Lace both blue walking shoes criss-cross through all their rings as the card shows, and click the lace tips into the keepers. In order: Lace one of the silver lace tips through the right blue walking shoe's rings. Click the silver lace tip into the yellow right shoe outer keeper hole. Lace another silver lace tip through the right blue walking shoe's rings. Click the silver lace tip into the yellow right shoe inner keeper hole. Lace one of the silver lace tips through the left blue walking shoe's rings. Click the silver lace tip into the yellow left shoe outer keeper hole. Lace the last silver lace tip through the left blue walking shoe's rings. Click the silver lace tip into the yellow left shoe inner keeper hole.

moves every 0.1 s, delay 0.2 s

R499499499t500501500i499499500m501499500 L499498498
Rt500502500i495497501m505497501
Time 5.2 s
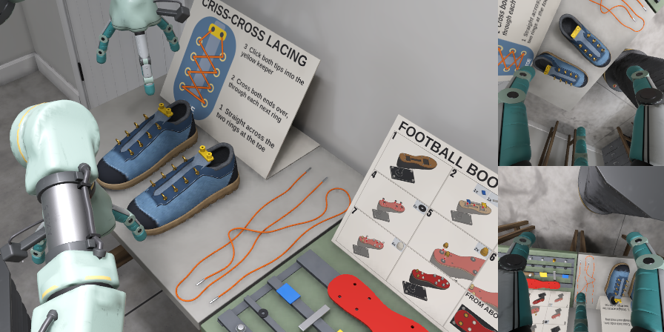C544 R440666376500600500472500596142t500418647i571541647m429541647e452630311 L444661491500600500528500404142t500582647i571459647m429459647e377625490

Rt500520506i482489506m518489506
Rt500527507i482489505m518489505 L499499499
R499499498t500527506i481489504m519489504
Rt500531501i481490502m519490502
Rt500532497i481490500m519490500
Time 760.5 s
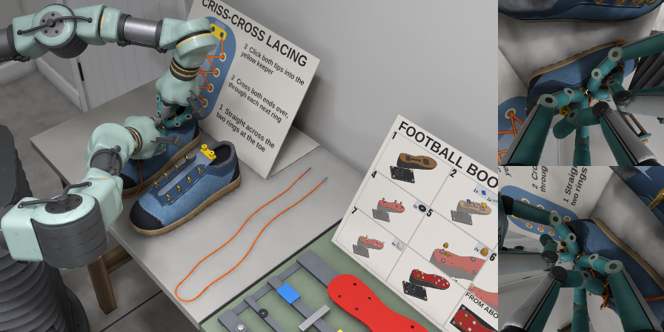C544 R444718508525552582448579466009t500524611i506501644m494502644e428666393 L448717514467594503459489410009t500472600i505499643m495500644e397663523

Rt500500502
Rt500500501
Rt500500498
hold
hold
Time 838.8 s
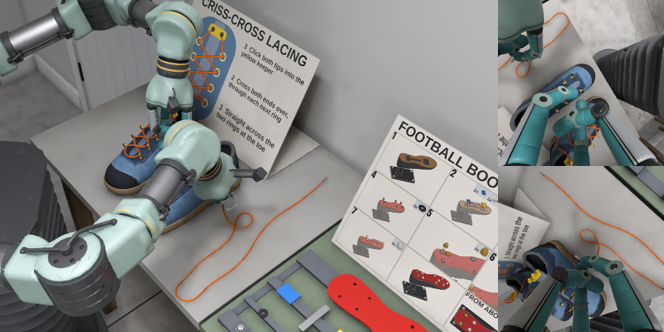C544 R484717457522590539442544431008t500524613i506503644m495503644e435666374 L453698473483592465424465445022t500471603i512493646m488493647e416659545

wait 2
R495499497 L499500499
R490499493501501500500 L500501499t500499501
R481499485501502501500 L500503498t500499502
R473500479502503502500 L501505497
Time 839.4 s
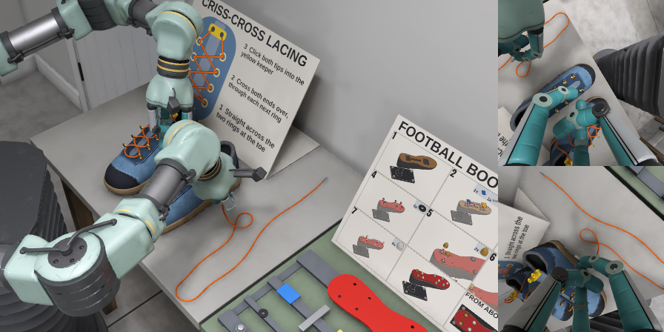C544 R483717457522590539442544431008t500524613i506503644m495503644e435666374 L453699473483592465424465445021t500472601i512493646m488493647e416659545

R463500472502503503500 L501507496
R457502468502504503500 L502509496
R453502465502504503500 L503511496t500501499
R452504465502504503500 L503512495500499500500t500501498
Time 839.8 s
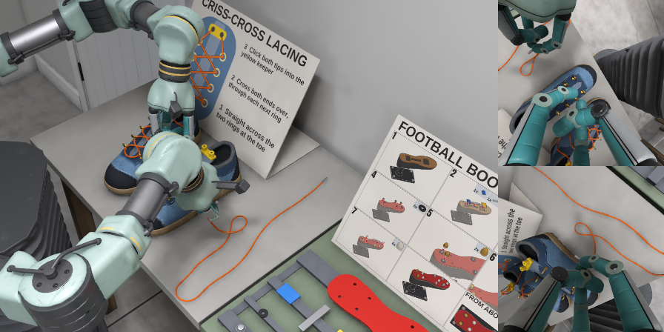C544 R474717450521589540439544434008t500524613i506503644m495503644e431667365 L453701472483592465424465445022t500471603i512493646m488493647e416660544

R452504466503505503500 L503513495
R452506467503505504500 L503514495
R450507472503505504500 L503515496
R450508479503505504500 L503515497t500499501
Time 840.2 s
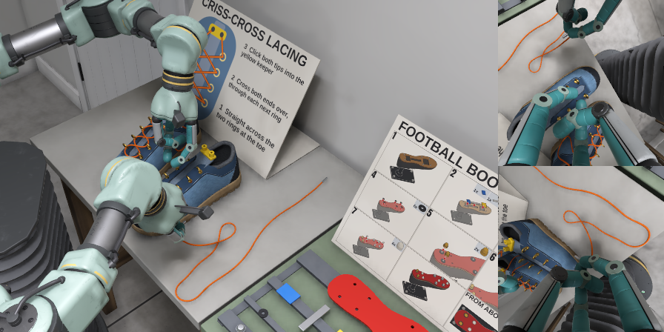C544 R459719439521588542434544439008t500524613i506503644m495503644e424669350 L455705470483592465425465444021t500472601i512493646m488493647e418663543

R451508494502505504500 L502513498t500499502
R454507509502504504500 L502511498
R461507526502503503500e514500518 L501510499
R470506538 L501509500
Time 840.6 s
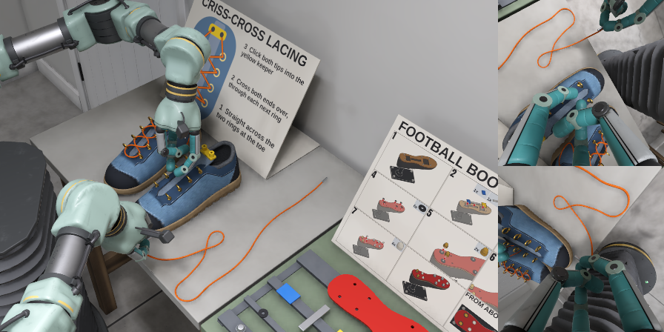C544 R443721433520588543429544445008t500524613i506503644m495503644e416672339 L456710469484592465425465444022t500471602i512493646m488493647e419666542

R485505545501501502500 L500508500t500501498
R500503545 L499506500
R515500541 L499505499
R525497535 L499504499
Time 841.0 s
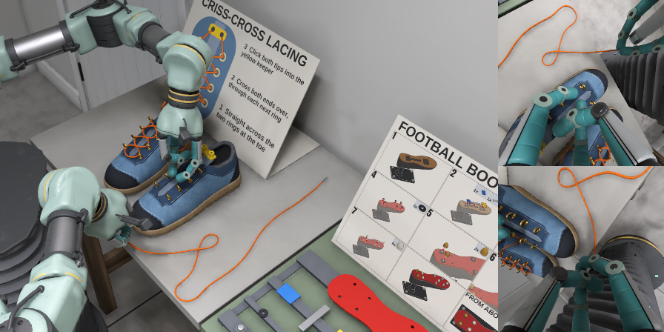C544 R434724443519588544427543447008t500524613i506503644m495503644e422672347 L457713469484592465425465444022t500472602i512493646m488493647e419668541

R528494528 L499504499
R527493522 L499503500t500499501
R521493517 L499502500t500499502
R516495513 L499501500
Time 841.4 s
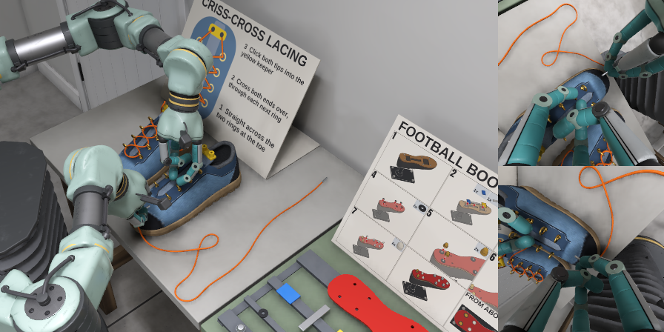C544 R441723455518588544426542447008t500524613i506503644m495503644e429671359 L457715468484592465425465444021t500472601i512493646m488493647e420669541

R510496509
R506498505
R502498502500500499500 Lt500501498
hold
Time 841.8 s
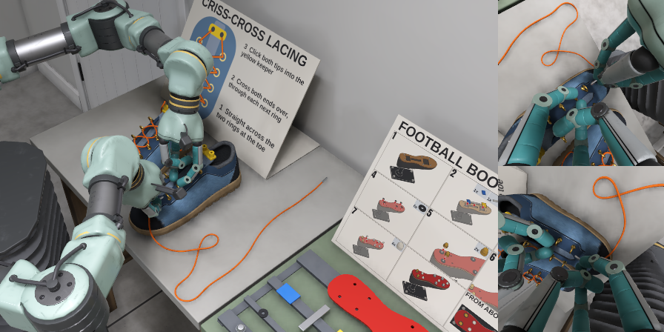C544 R448722460518588544426542447008t500524613i506503644m495503644e432671364 L457716468484592465425465444022t500471603i512493646m488493647e420670541

hold
hold
hold
Lt500499501
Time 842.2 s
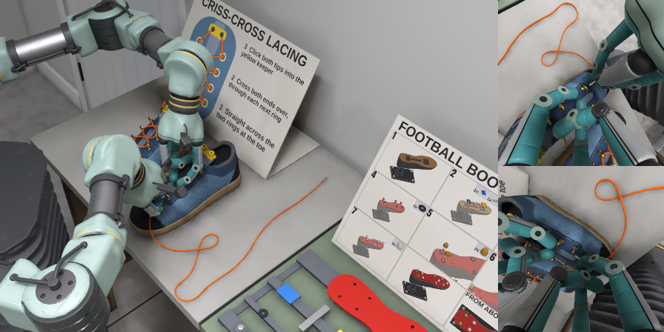C544 R448722460519588544427542447008t500524613i506503644m495503644e432671364 L457716468484592465425465444021t500472601i512493646m488493647e420670541

R499499500 Lt500499502
R500499500
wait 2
R499499500 Lt500501498
hold
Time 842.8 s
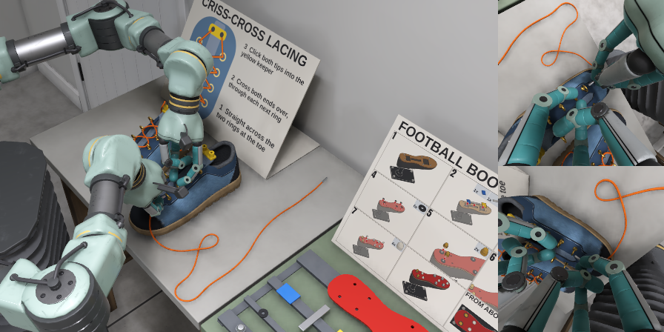C544 R449722460519588544427542447008t500524613i506503644m495503644e432671364 L457716468484592465425465444022t500472602i512493646m488493647e420670541

hold
R499500500504499501500 L499499500503499502500
R499502499508498502500 L500500500506498505500
R500504498513496503500 L501500499509496509500t500499501
R501504497516495503500 L502501498512495512500t500499502
R501505498519494504500 L502501497514495514500
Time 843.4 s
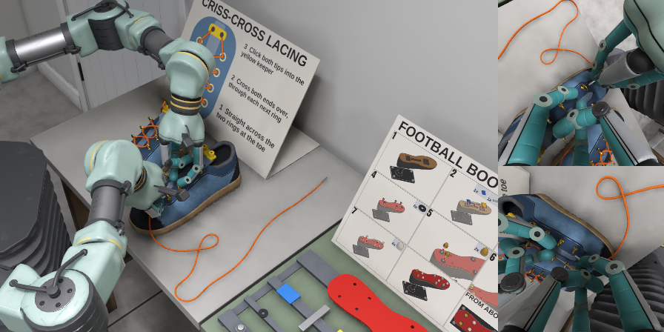C544 R448722460517585549427544448008t500524613i506503644m495503644e431673363 L457716469481593468427465442021t500472601i512493646m488493647e420669540

R501505498520494504500 L502501498515495514500
R501506499518494504500 L502501498515495514500
R502505500516495503500e489528484 L502500499514495513500t500501498
R501504501 L501500499511496511500
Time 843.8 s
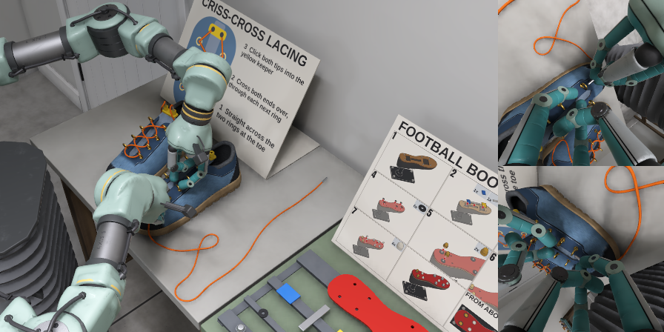C544 R449724460510576564428550452008t500524613i506503644m495503644e428684354 L458717468470593479435464433022t500471603i512493646m488493647e423665528

R501503502 L500499500507497507500
R500501502502499500500
L498499501502499501500
L498499501t500499501
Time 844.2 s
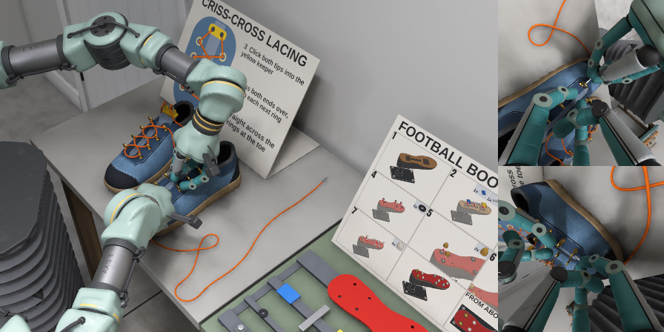C544 R450726460505566575428555457008t500524613i506503644m495503644e425691350 L458717468458590490444465425021t500472601i512493646m488493647e425663514

Lt500499502
L498499501500500500500
L498499501
hold
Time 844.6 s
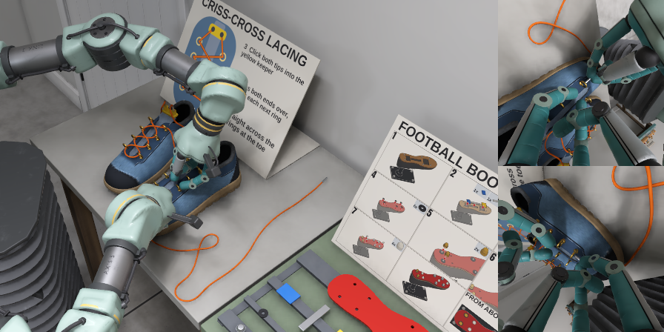C544 R450726461505566575429555457008t500524613i506503644m495503644e425692350 L458717468457590491444466424022t500472602i512493646m488493647e425663513

Lt500501499
R499499502500500499500 Lt500501498
R500498503
R501498504501501498500
R502497504503501497500
